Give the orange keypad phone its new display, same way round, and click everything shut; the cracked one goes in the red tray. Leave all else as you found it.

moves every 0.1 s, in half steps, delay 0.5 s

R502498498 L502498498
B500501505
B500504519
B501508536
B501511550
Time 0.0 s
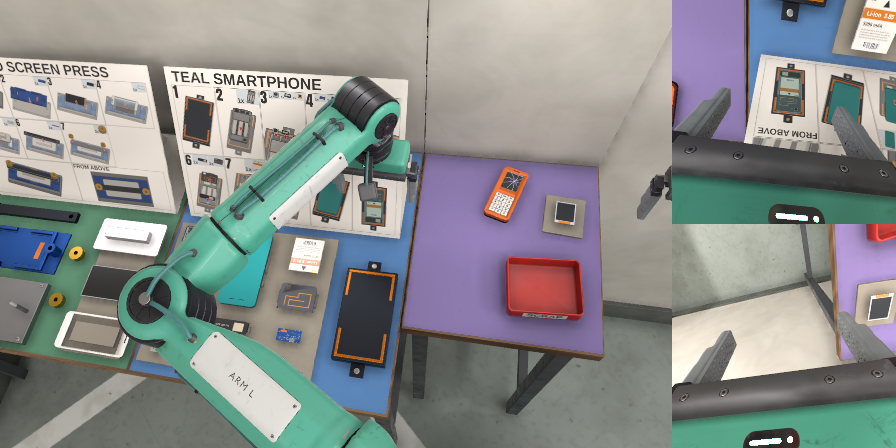C561 R610702355499600500403499524110e684657299 L492699375501600500403500524110e425658311

B501514559
B500514562
R501498496 L501496496 B500513559
B500511551
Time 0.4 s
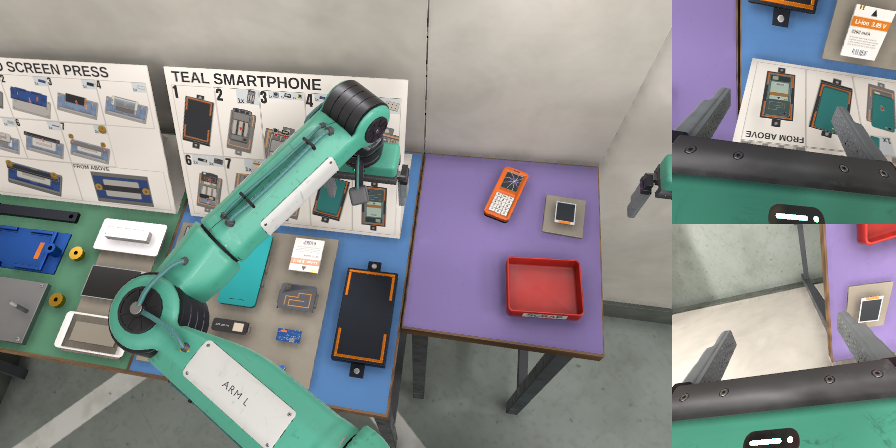C561 R601702359499600500402499518110e678657307 L482699372500600500402500518110e418658304

B501509539
B501505521
hold
hold
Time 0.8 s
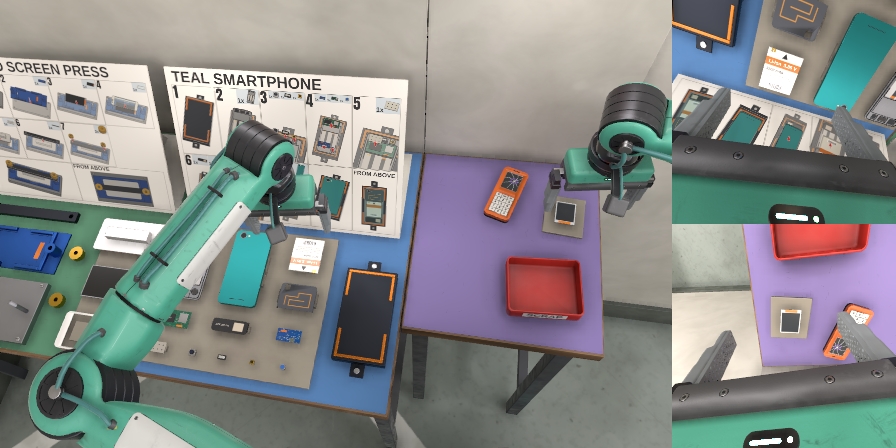C561 R567702365500600500400500500110e653657328 L448700356501600500400501500110e399658278

hold
hold
hold
hold
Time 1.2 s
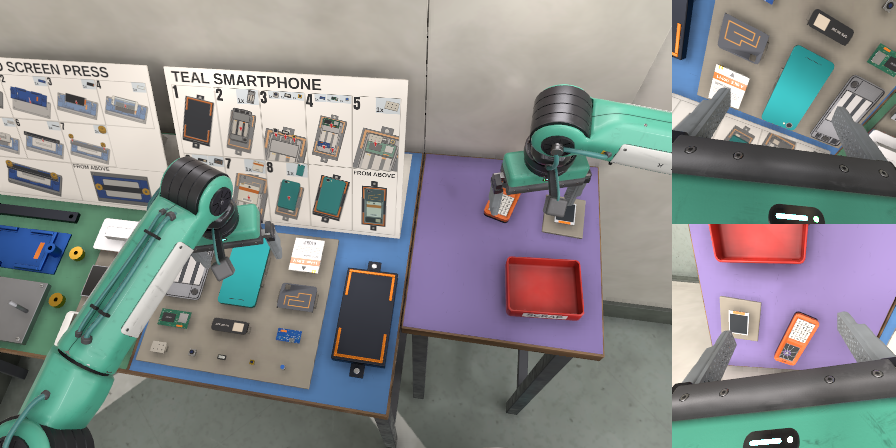C561 R554702366500600500400500492110e642657336 L436700349501600500400501492110e392658267

hold
hold
R501500503500504500460 L516498504507512503460
R499502506500506500460 L532500511516526504460
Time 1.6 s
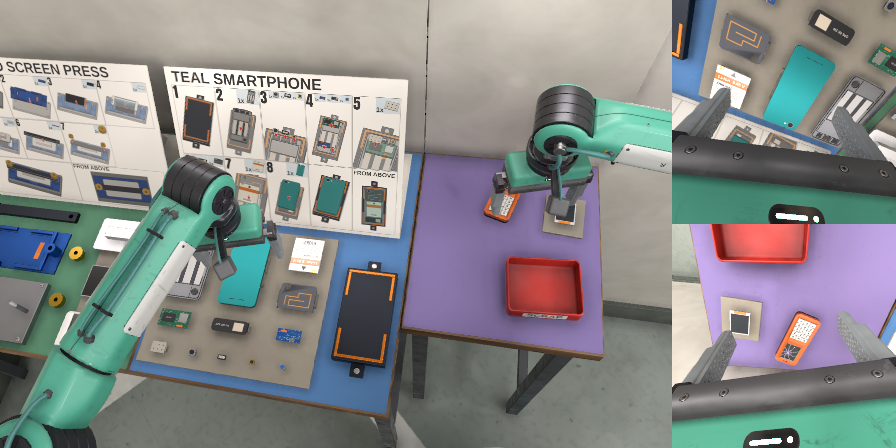C561 R554702366500600500400499493110e642657336 L436699348501600500400501493110e392658267

R499504513500510500464 L551502517523542508460
R497506516500514500500 L564500523529554513460
R497508518500516500500 L575500528533564519460
R497510523502518501500 L581500530534570521460
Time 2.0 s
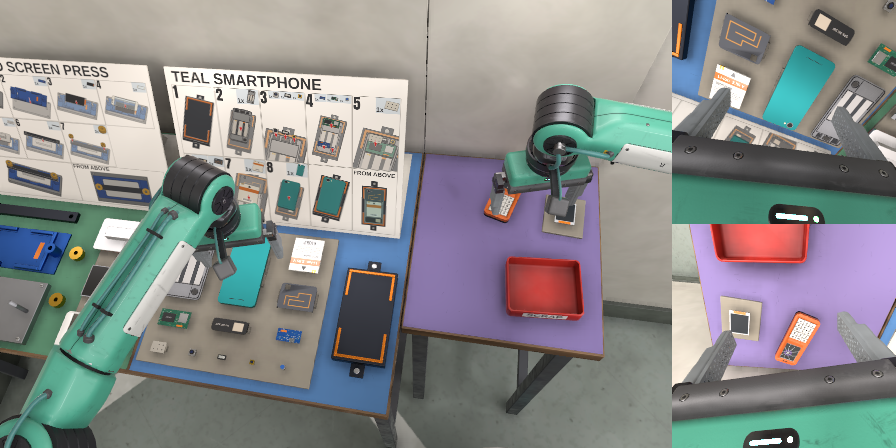C561 R554702366500600500400500494100e642657336 L438699349500600502400500496101e392658267

R497514527502520501500 L581500530534572523500e511500526
R496516529500524500500 L581500530535574526500
R496518531500526500500 L583500529535576530500
R494520534500528500500 L582500526534576532500
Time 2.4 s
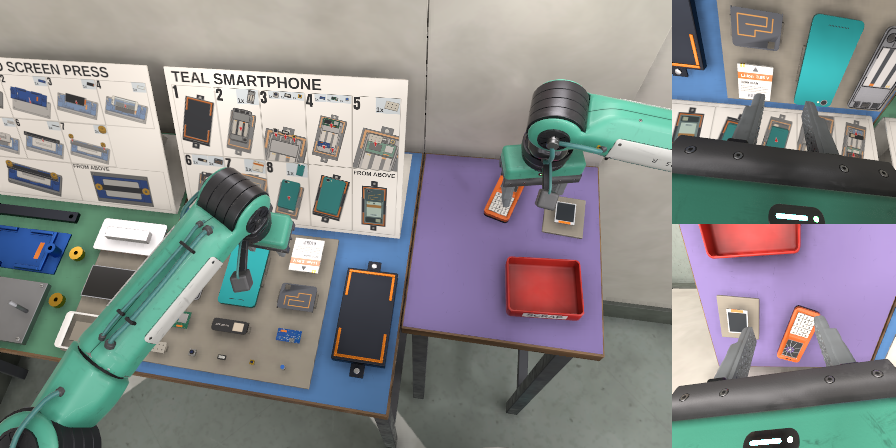C561 R553704370500600499400500503064e640658336 L451700354496597524407487534022e394659270

R496524535503530499500 L584498527535576535500
R496526531503530499500 L587498526536578537500
R498526525500528500500 L586500523535578541500e517500531
R501526522500524500500 L586498522537580542500
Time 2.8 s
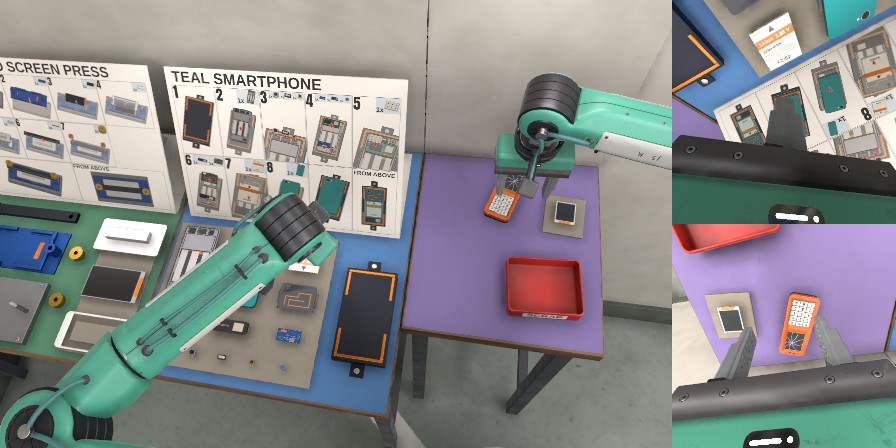C561 R552707377500600500402500521064e637659337 L468701361498586551443458571000e396660276

R502524516502514501500 L588498522537580542500
R502522512 L586500522536580543500
R503520508 L587500520538580544500
R505516504 L587502520540580545500
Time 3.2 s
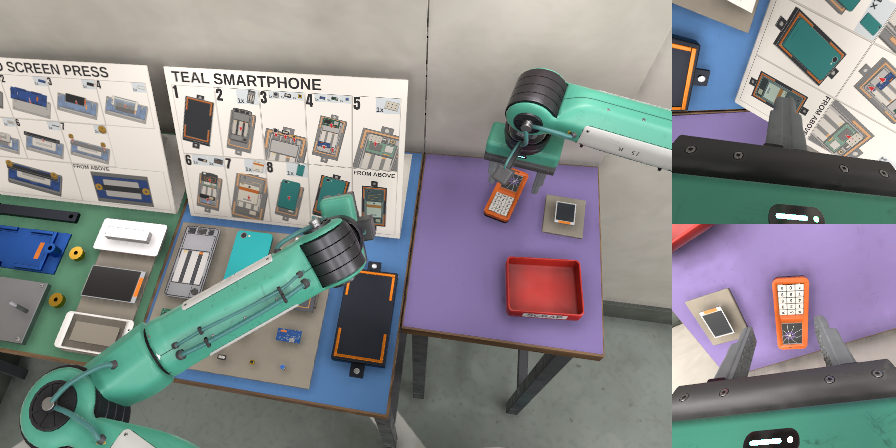C561 R551713384500600499409500542064e632662338 L487701367512571569504430571000e400662282

R504512502e498506499 L587506520540582545500e533466545
R504508502 L585514519540584543500e544446551
R502504501 L580522517540584543500e555428556
L575532517537582540500e580402567
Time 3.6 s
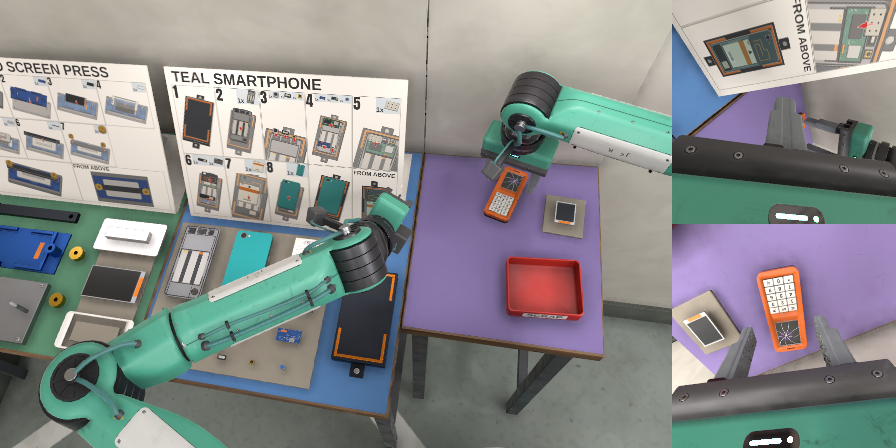C561 R551719388500600500412500548064e631665339 L506701372535558573562427529000e404662289

L565538521532568533500e599392568
L554538521527552524500
L541536517513530514500
L527526514
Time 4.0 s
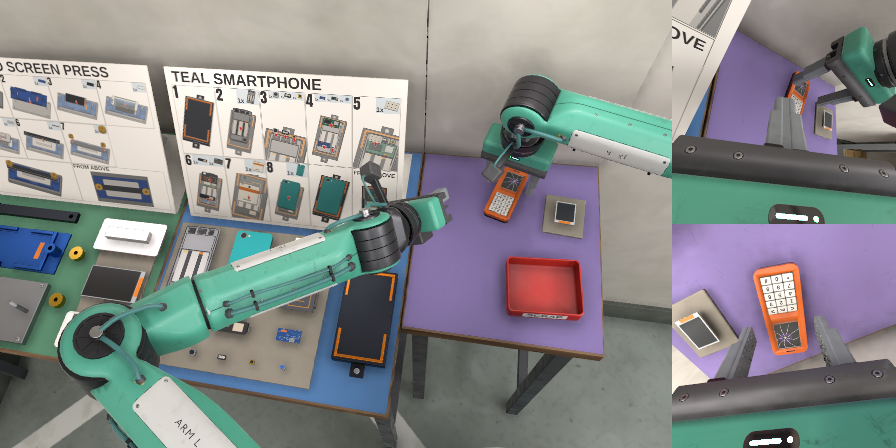C561 R551721388500600500412500548064e631665338 L525705376560553559580454461000e414651300

L513514505500500500500
hold
hold
L502498496
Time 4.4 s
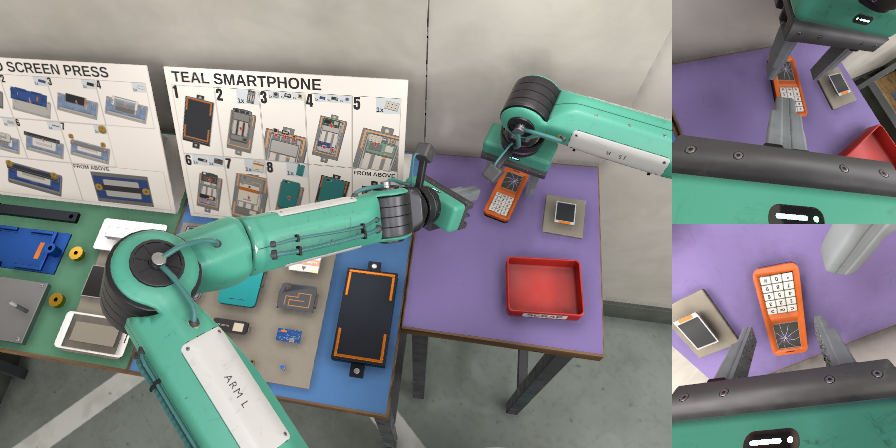C561 R552721388500600500412500548064e631666338 L538714381571556543563478425000e433633312

hold
hold
R502496496
L502498496
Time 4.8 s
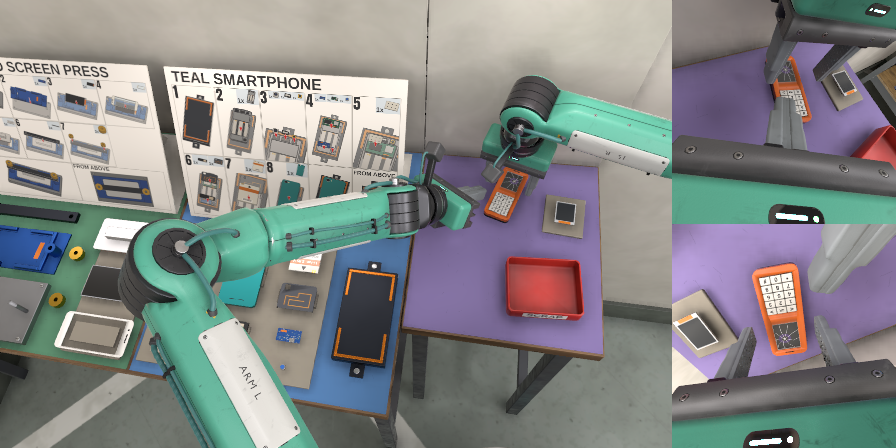C561 R551721388500600500412500548064e631665338 L539716382571556543563478425000e434636314

hold
hold
hold
R502510501500500500494 L518506499
R501520503 L536514502502502501500
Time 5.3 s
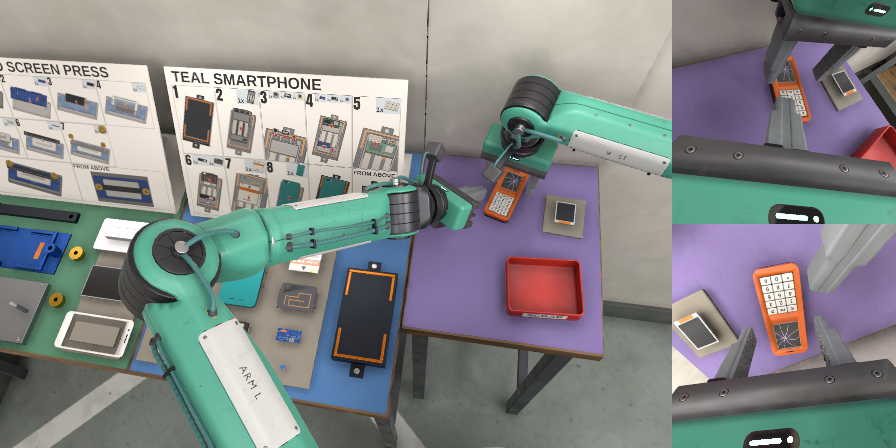C561 R551721388500600500412500548064e631665338 L539716382571556543563478425000e434636314

R503526503500502500500 L548522505
R504524502 L550522506
R502518501 L537520505
R501512498 L525518502
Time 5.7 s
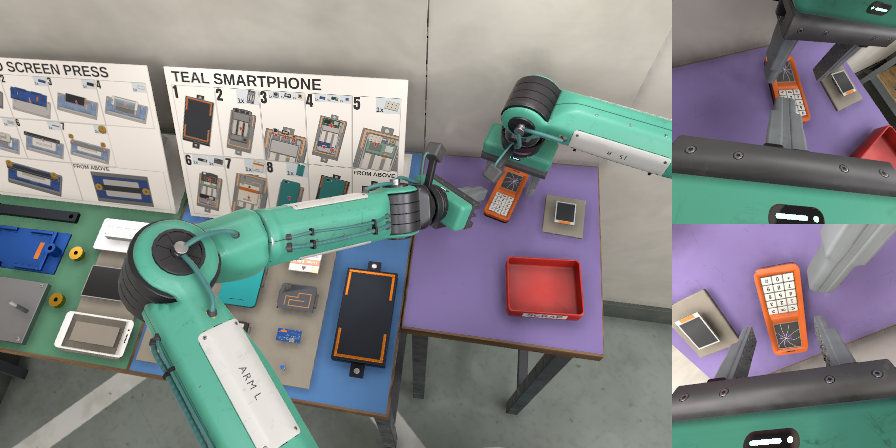C561 R552722388500600500412500548064e631666338 L541716382571556543563478425000e435637314

R499506497 L513514501
R501502498 L503512497
R501500498
hold
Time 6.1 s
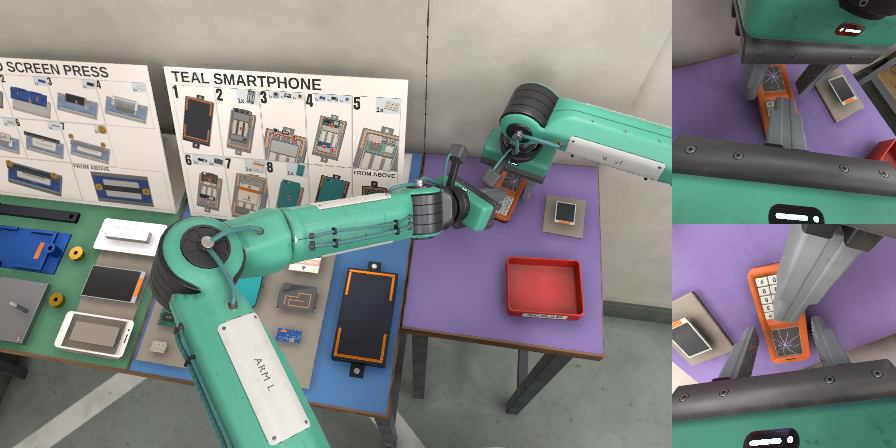C561 R552728389500600500413500549058e630668338 L551722383571556543562479425000e440645319

L501500498
R501498498500500500460
R501498498500500500460
R501498498500500500460
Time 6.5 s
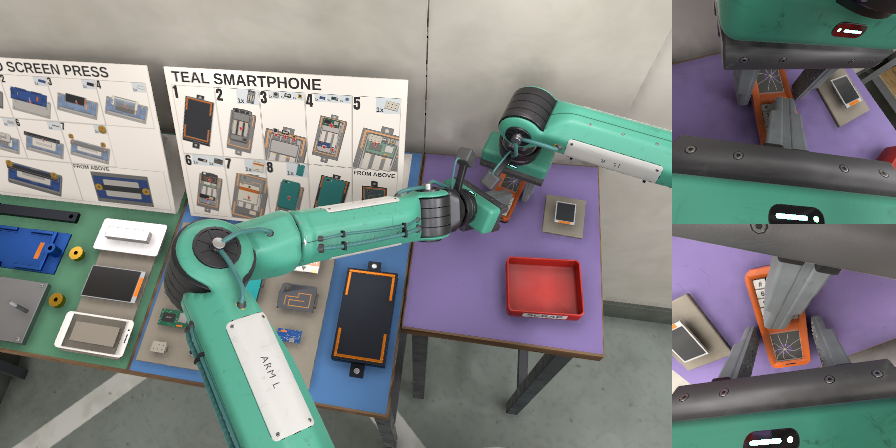C561 R552729389500600500413500549058e630669338 L552724384571556543562479425000e441649320

R501498498500500500490
R501498498500500500490 L501508498
R501496498500500500490 L501520498
R501494498 L501534498
R501488498 L499548497
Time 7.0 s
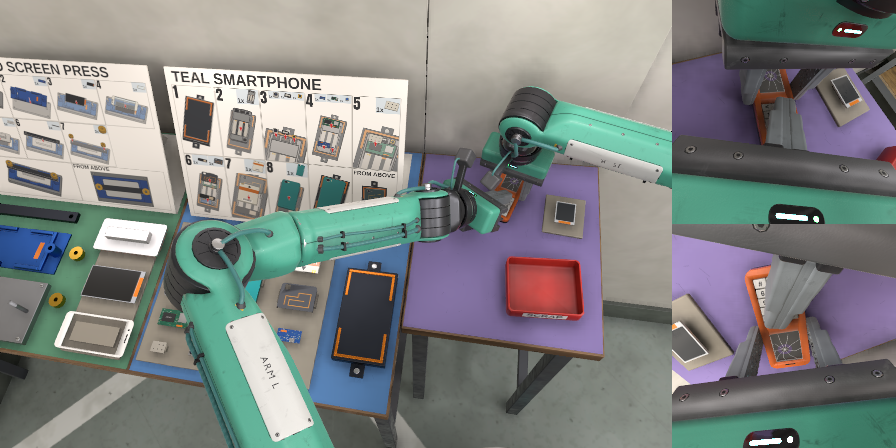C561 R552728389500600500413500549047e630669338 L552724384571556543562479425000e441649320

R500484500 L498554495
R500478500
R500474500
R500470500
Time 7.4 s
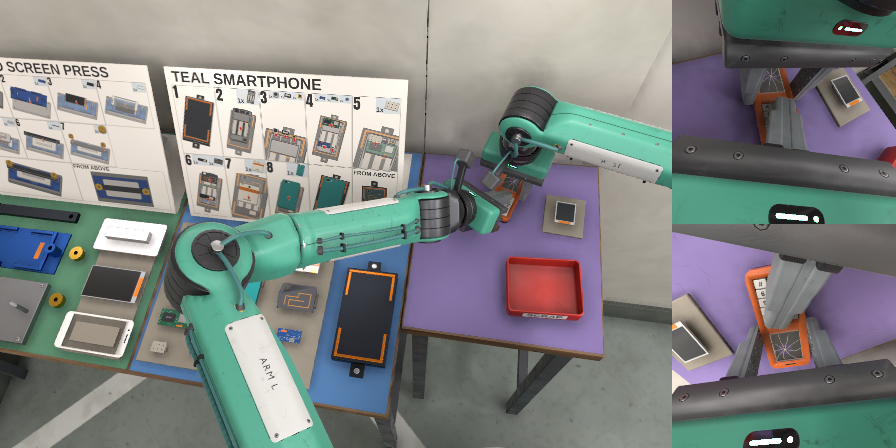C561 R552729389500600500413500549047e630669338 L552724384572554544562479424000e440652320

R500468500
hold
hold
hold
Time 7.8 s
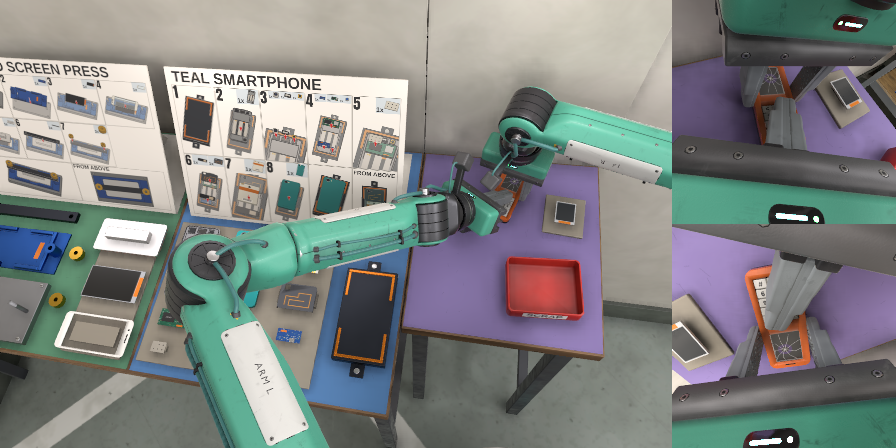C561 R552729389500600500413500549047e630669338 L552724384573551545561480423000e438656319

hold
L498528495
L496504494
L492482494
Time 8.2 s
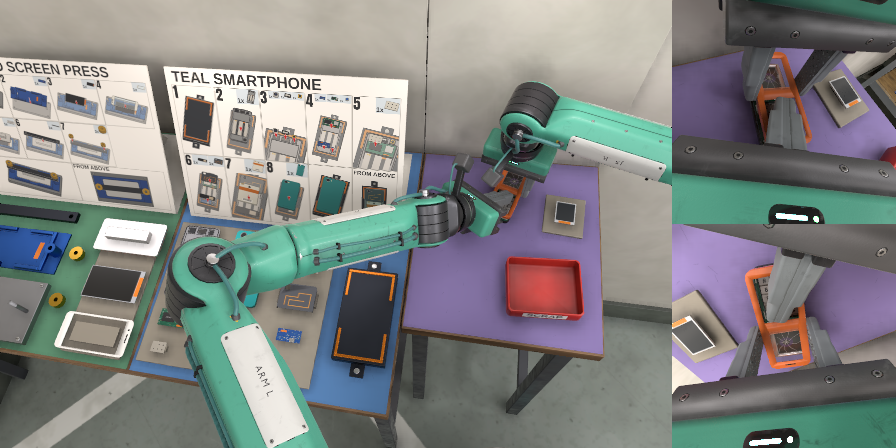C561 R552725389501600500413500549047e630668338 L552724384573551545561480423000e438656319

R501496498 L479462487
R487492501 L457450478
R471488507 L436456473
R450492520 L437466475
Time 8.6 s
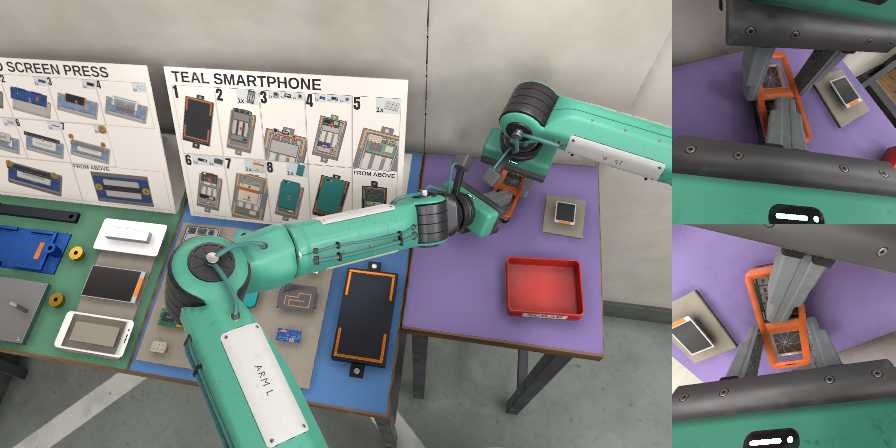C561 R552725389500600500413500549047e630667338 L551724384572553544562480424000e439652319

R440500529 L451474482
R443512528 L473486491
R456520521
R478524510
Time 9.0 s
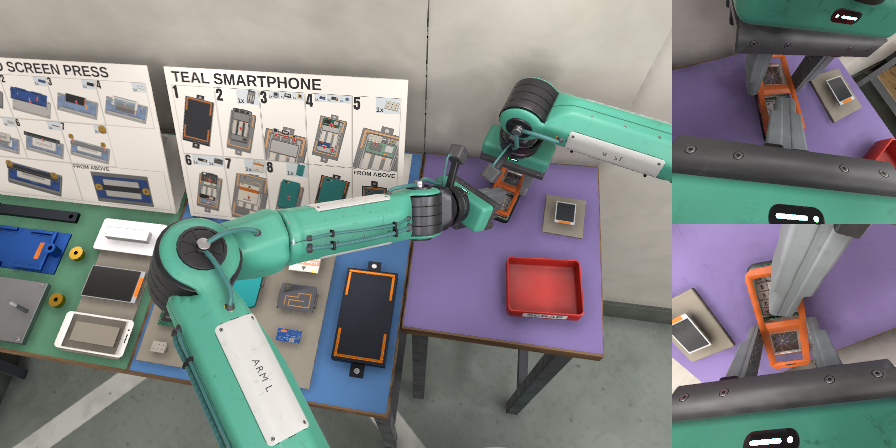C561 R550724390500600499413500549047e627667339 L545717381571556543562479425000e434638314

R495524502
R501518498 L503500497
R501508498502498501510
R501502498
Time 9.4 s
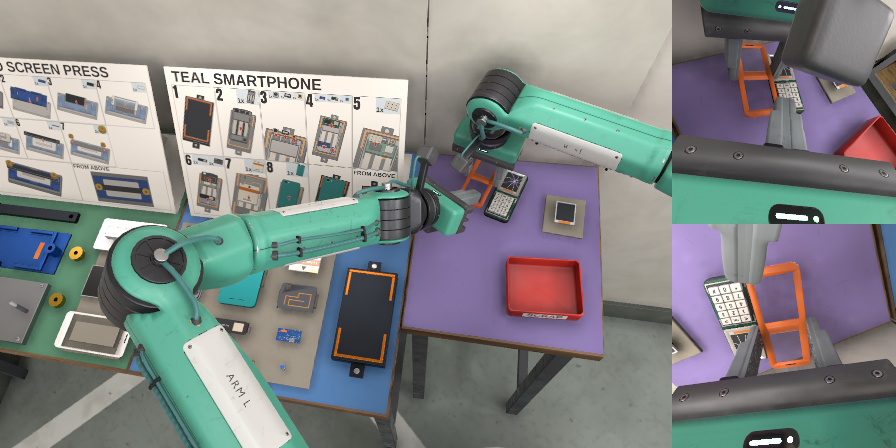C561 R537725396500600499413501549047e611667340 L535712378571556543562479425000e431632310

R503500499500500500500
hold
R501498498
hold
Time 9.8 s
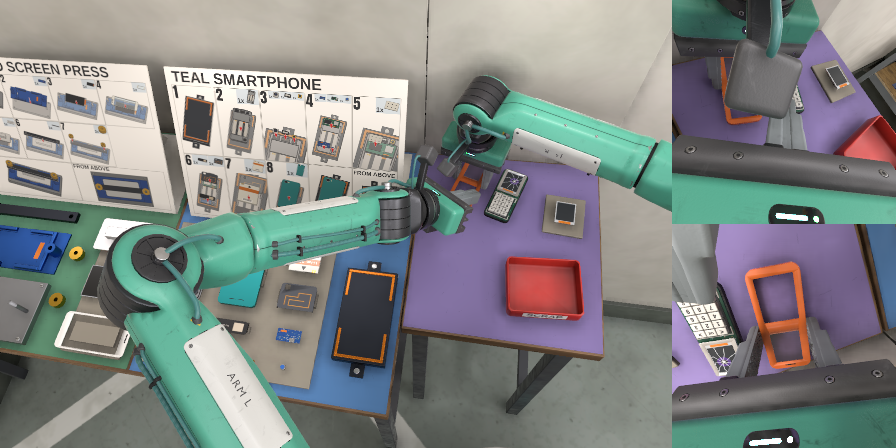C561 R536730397500600500413500549047e610669340 L536713378571556543562479425000e431632310

hold
R510474496 L510506502
R524454490 L518512508
R555462484 L524514510
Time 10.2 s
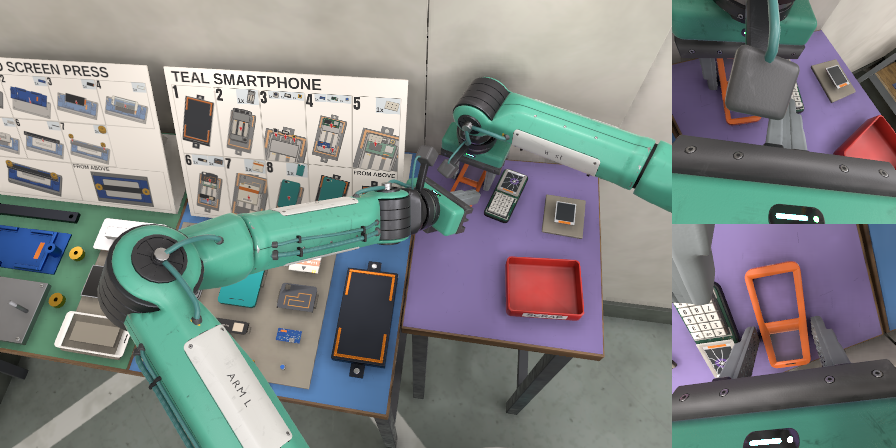C561 R535730397500600500412500548057e610669340 L536713378571556543562479425000e431632310

R582482476 L522514509
R577498478 L515508506
R555506484
R526504489
R509500495
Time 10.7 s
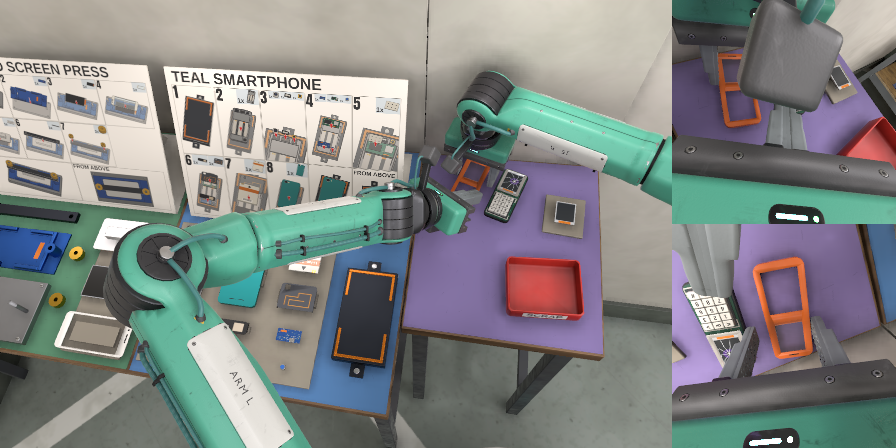C561 R539724396500600500412500548057e617666340 L538714379571556543562479425000e433635313

hold
hold
R500508496500502500492 L529512504498502499500
R498516495500504500500 L555526508
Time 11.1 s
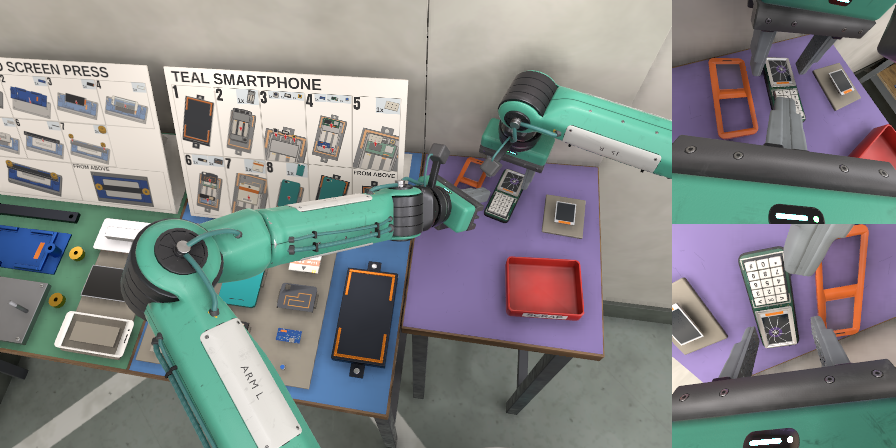C561 R553724392500600500412500548057e630667338 L540716381571556543562479425000e434636314

R501516498 L556530511500502500500
R501510498 L542528509e526544522
R500506496 L523520503
R500504496 L507514499
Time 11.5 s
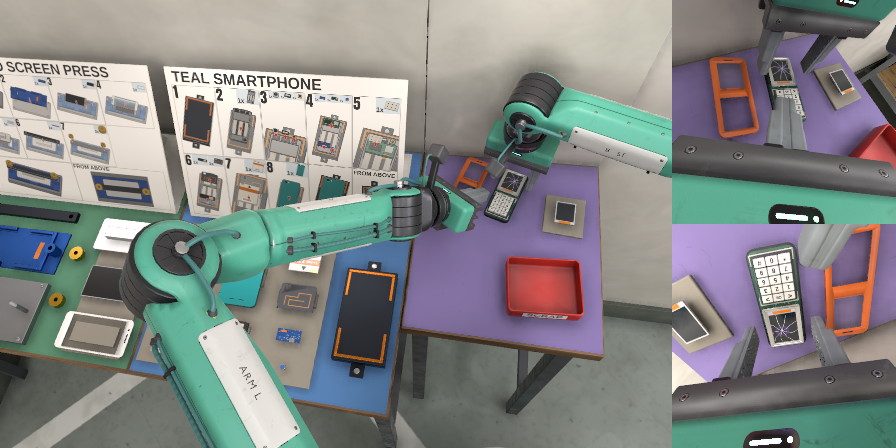C561 R553725392500600500413500549049e630667338 L542717381571556542562478424000e436637315

hold
L499500497
hold
R501498498500500500460
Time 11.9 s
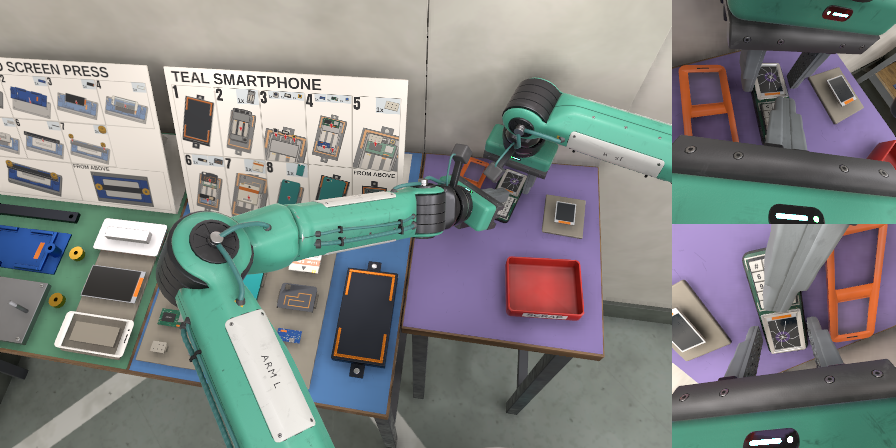C561 R553728392500600500413500550049e630669338 L552723383572556541561478424000e442646320

R501498498500500500460
R501498498500500500460
hold
hold
hold
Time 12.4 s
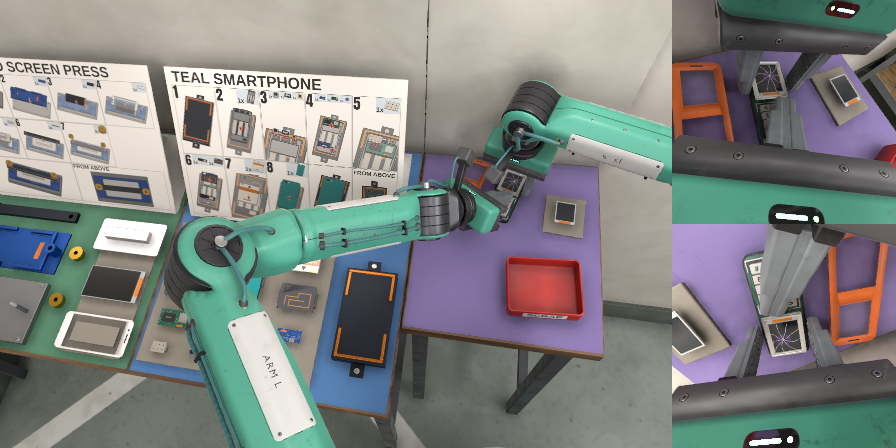C561 R553728392500600500413500550049e630669338 L552724383572556542561478424000e442647320

R499498497500500500490
R501498498500500500490
R501498498500500500490 L501502498
L501514498
R501496498 L501526498
R498492499 L499538497
R498488499 L500548496
R498484499 L498550495
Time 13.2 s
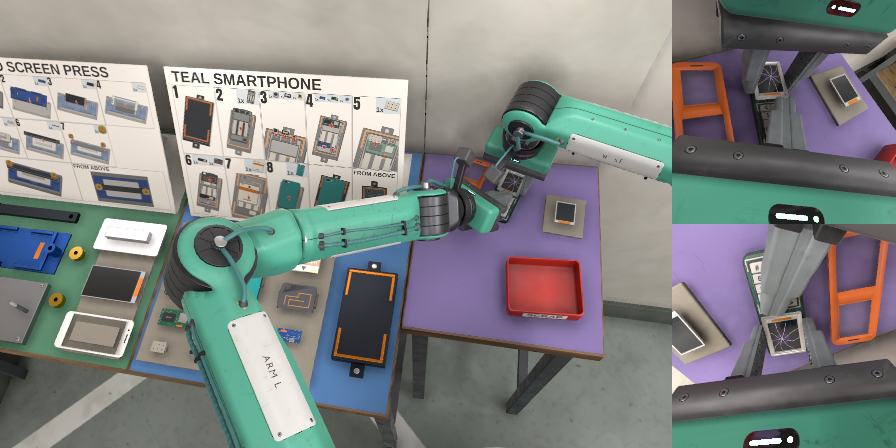C561 R553728392500600500413500550040e630669338 L552724383572556542561478424000e441647320

R498480499 L499550493
R500476500 L499550493
R500484500
hold
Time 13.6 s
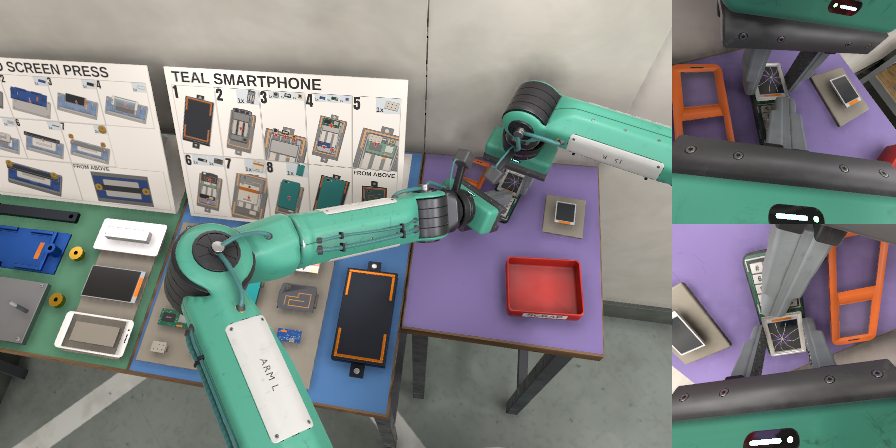C561 R553728392500600500413500550040e630669338 L552724384573553543560479423000e440653320

hold
hold
hold
hold
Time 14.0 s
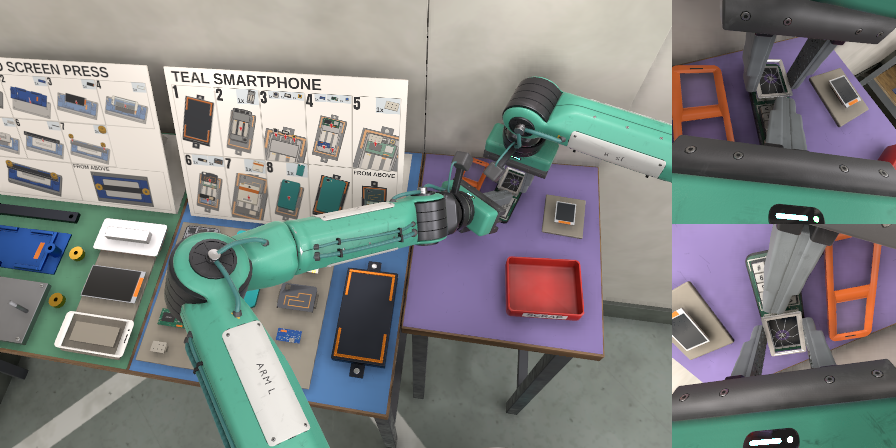C561 R553725391500600500413500550040e630667338 L552724384574552543560479423000e439654320

hold
R501502503
R500502504
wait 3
L499526493
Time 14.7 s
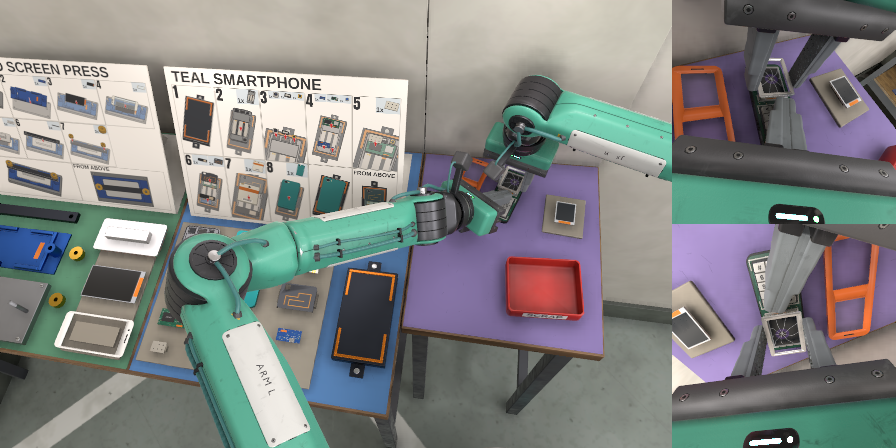C561 R553725391500600500413500550040e630668338 L552724384574551544560479423000e439655320

L497504492
L491480492
L478458484
L453444473
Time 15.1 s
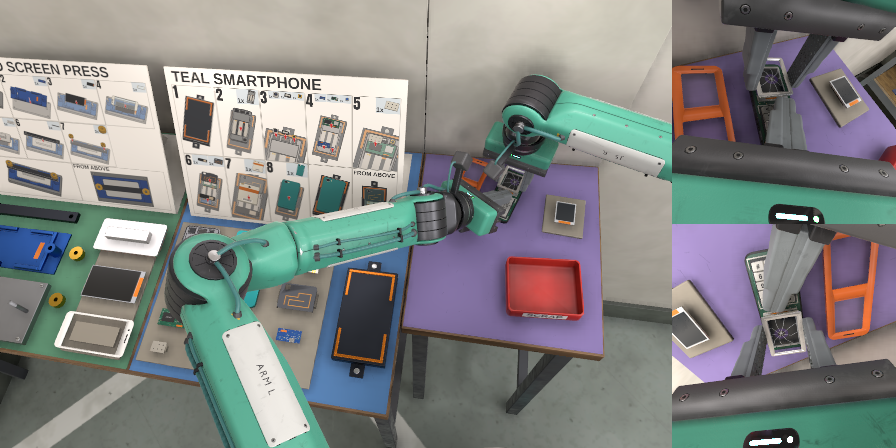C561 R553725392500600500413500550040e629668339 L552724384574551544560479423000e439655320

R499494493 L427450467499498502500
R492494483 L416454469500494500500
R485492470 L415458470500488500500
R474494450 L412460471500484500500
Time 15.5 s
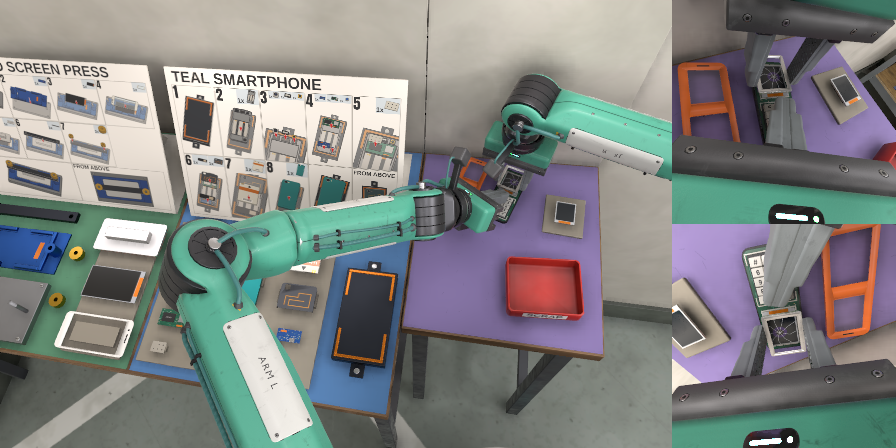C561 R553726393500600499413500550040e630667339 L549720383572555542561478424000e439643318

R465496433 L411462473499482502540e434488435
R460498425 L412462476499480502540e436492431
R459502424 L411462475498478499540e444490428
R464512432498498499500 L411464475500478500524e450482424
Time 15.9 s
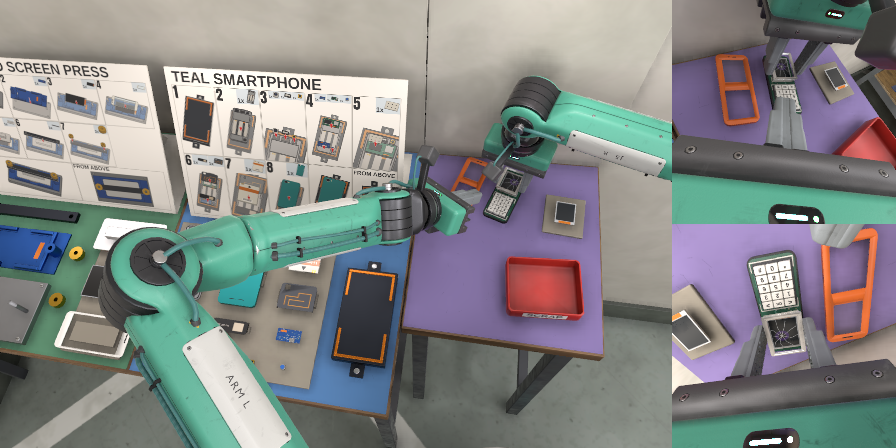C561 R551724389500600500413500550040e630667338 L531710376570556546565478427000e425632306

R473520447 L414464479500480500500e452488423
R485524470 L425470481500482500500e455508431
R498524490 L443478485500486500500e465522448
R503518499 L471488492e479518472
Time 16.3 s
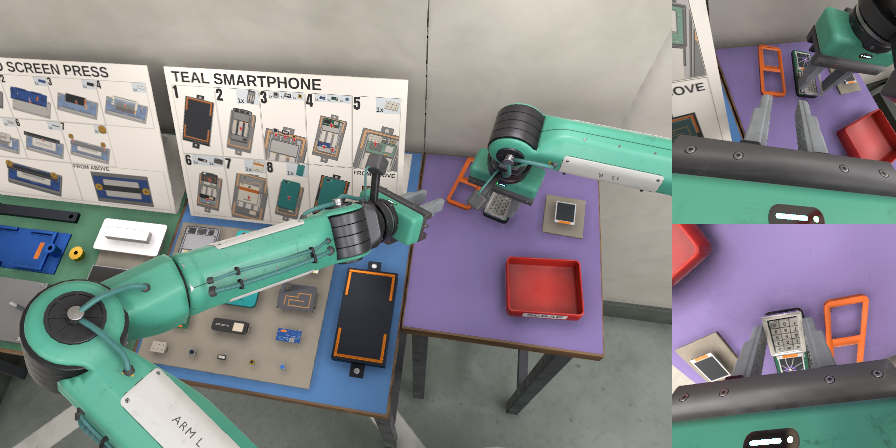C561 R543724374500600500413500550040e629667339 L511701371562556555576478438044e410630290

R502510501502500501510 L493494497e494506493
hold
hold
hold
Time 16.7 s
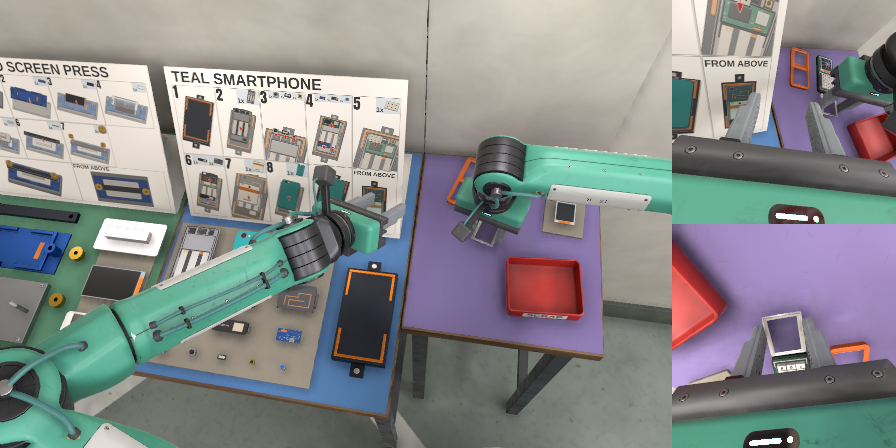C561 R538729366501600499413501549040e627670339 L494695367554556563583478449050e400631274

hold
hold
R507476505
R512456518
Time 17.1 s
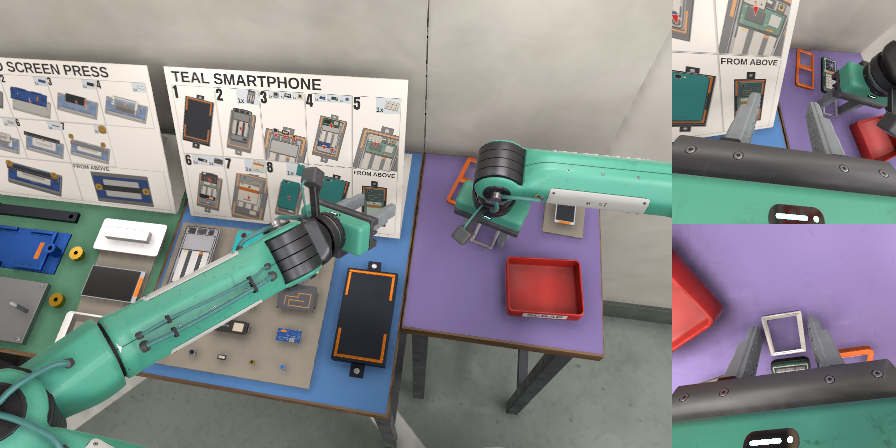C561 R539730367500600500413500549050e627671339 L493694367553556564583478449050e399632272

R528462547 L503498497
R546480572
R553492585
R549498584500502500500
R539504567
R529506545
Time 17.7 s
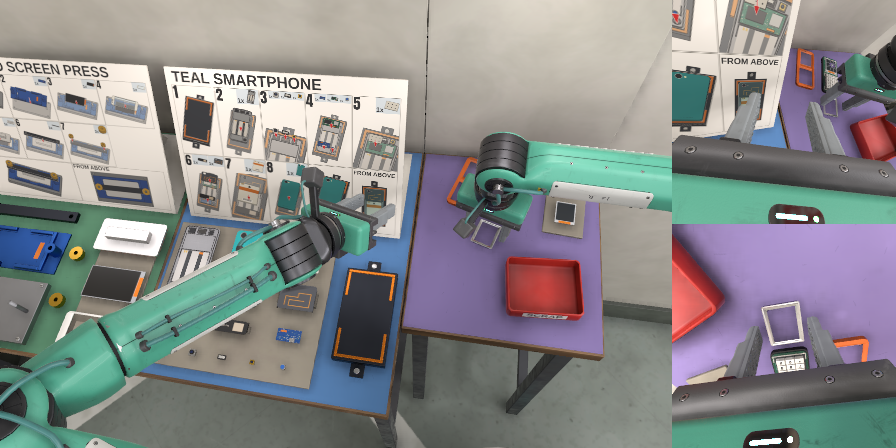C561 R540724370500600500413500549050e629668339 L492694367553556564583478449050e399632272

R517504522
hold
hold
hold
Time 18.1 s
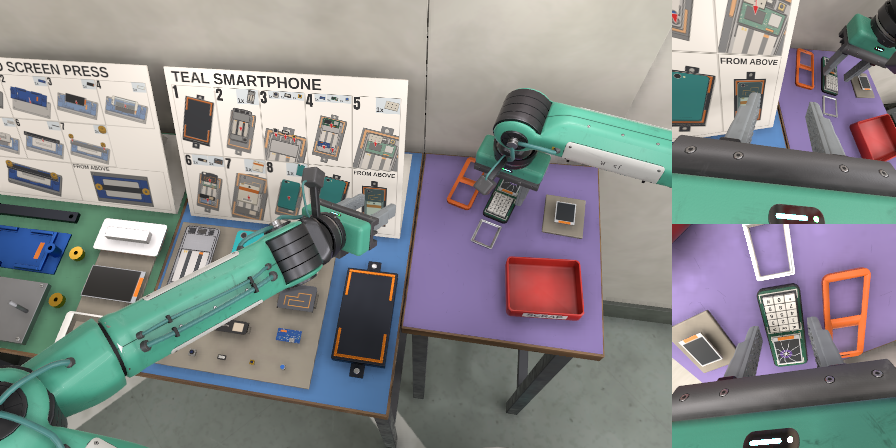C561 R551723388500600499413501550050e630667339 L493694367553556564583478449050e399632272

hold
hold
R502498496
R502496494
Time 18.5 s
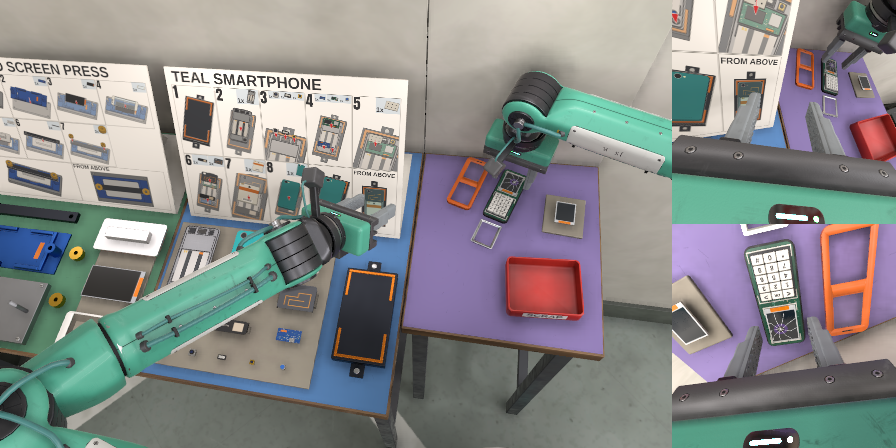C561 R553724393500600500413500550050e630667339 L493694367553556564583478449050e399632272

hold
hold
hold
R504508502500500500492
R504516502500502500500
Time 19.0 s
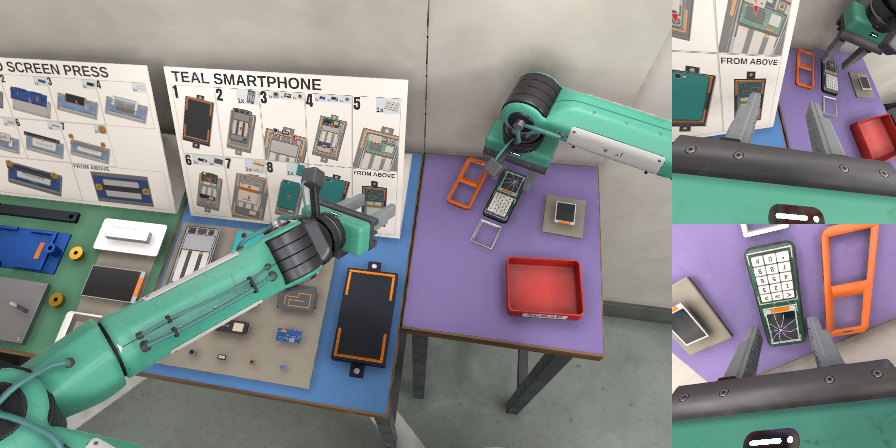C561 R553724392500600500413500550050e630667339 L493694367553556564583478449050e399632272

R504516500
R503512499
R503506499
R501502498
R501500498499500502489
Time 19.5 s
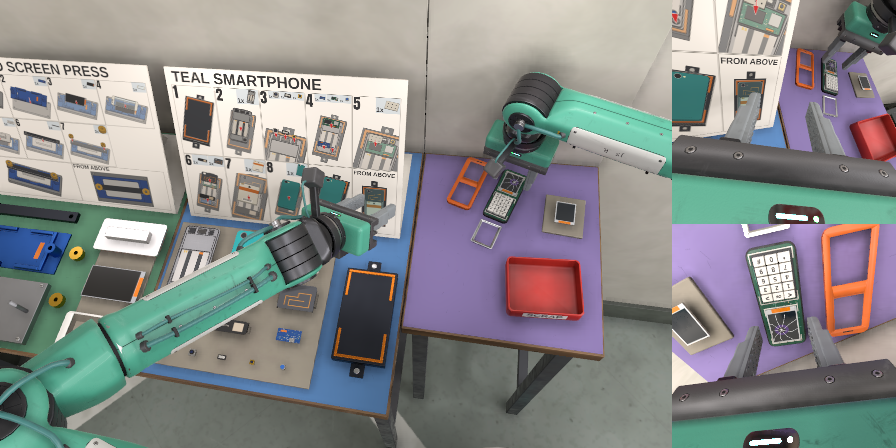C561 R554725393501600500413501550050e630668338 L493694367553556564583478449050e399632272

hold
R503496497
R503480497
R502462494500498500496
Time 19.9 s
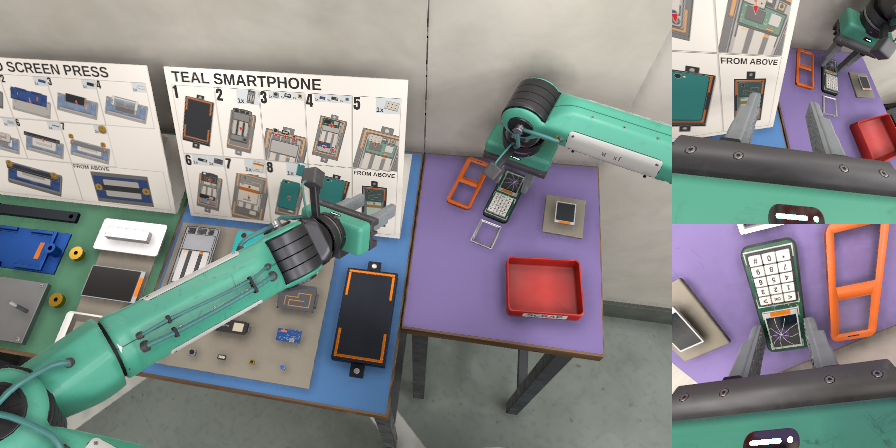C561 R554728393501600500414501551042e630669338 L493694367553556564583478449050e399632272

R503452473500492500500
R507452449500486500500
R511468424500482500500
R509488406500478500500
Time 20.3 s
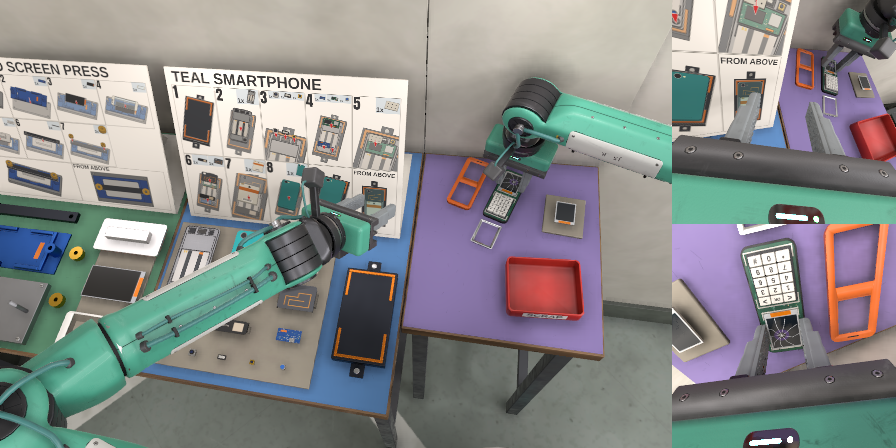C561 R554728393500600499414500551033e630668338 L493694367553556564583478449050e399632272

R510500400498476499500
R510500400498476499500
R510500400497478501500
R511500398497478501500
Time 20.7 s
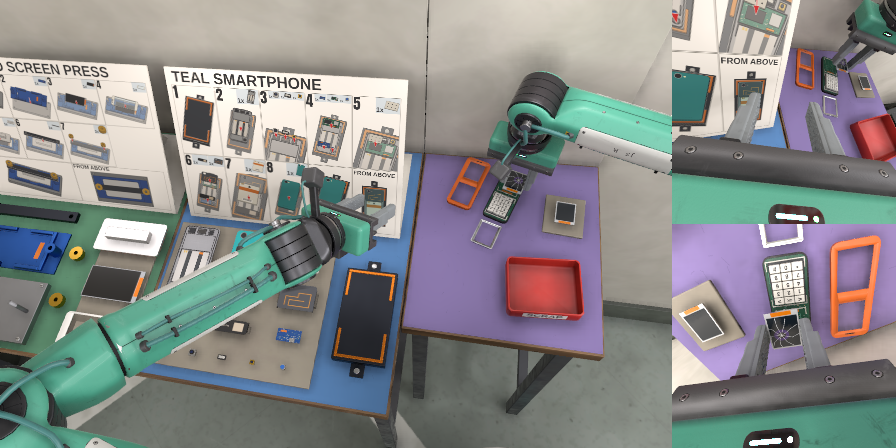C561 R554718385500600500410500544033e637664337 L493694367553556564583478449050e399632272

R510500400498480499500
R508500405498482499500
R507502427
R506506450
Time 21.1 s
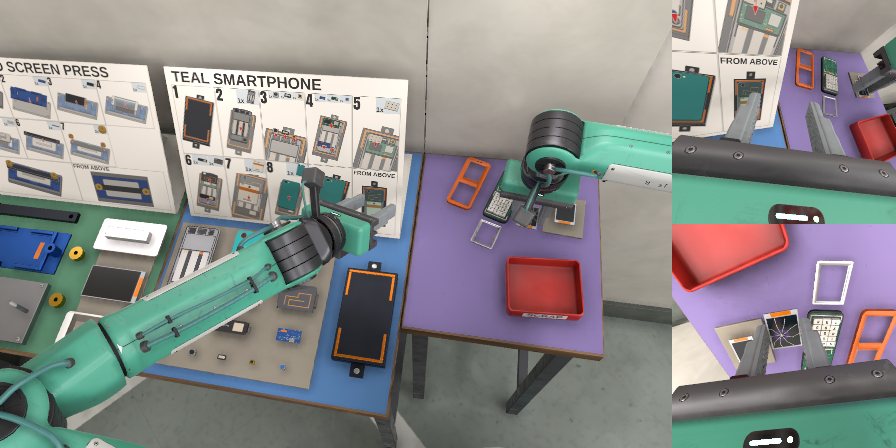C561 R556717364500600501404500527033e646665334 L493694367553556564583478449050e399632272

R502504475
hold
R501500498
hold
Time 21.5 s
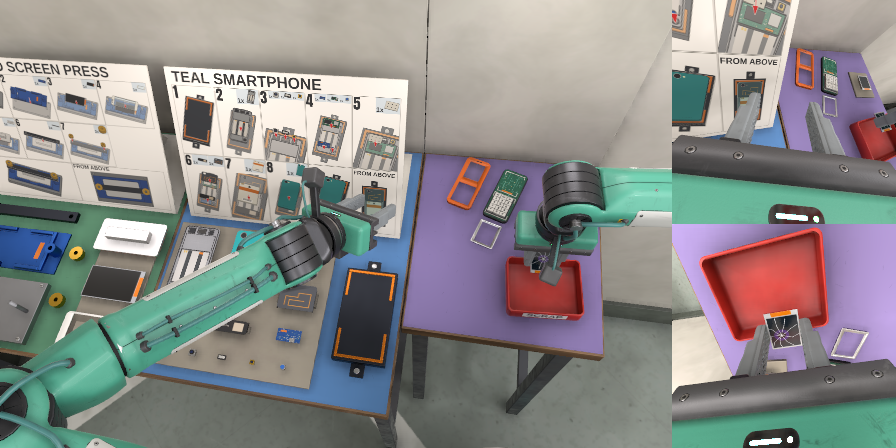C561 R558718343500600500401500513033e651666332 L493694367553556564583478449050e399632272

hold
hold
R501512498
R501526498
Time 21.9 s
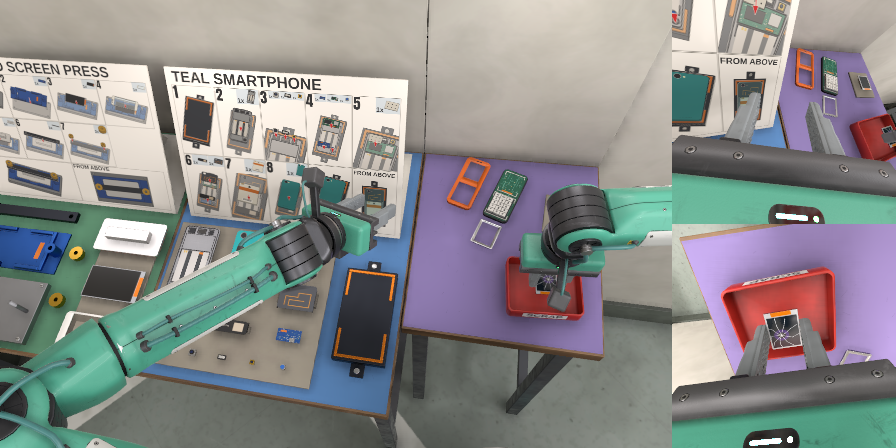C561 R558718339500600499401501513033e651666332 L493694367553556564583478449050e399632272

R503534499
R503534499
R501526498
R501516498
